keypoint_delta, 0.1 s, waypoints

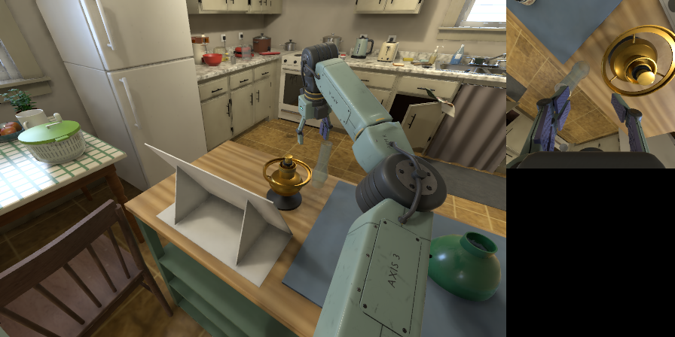R 196 328 645, 14 96 23, -96 19 -23, 70. Base. Head 29 35. Camera 1364, 0 58 81, 100 0 0

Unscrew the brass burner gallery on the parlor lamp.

R484501495490517433496488544 B500499500 E501498
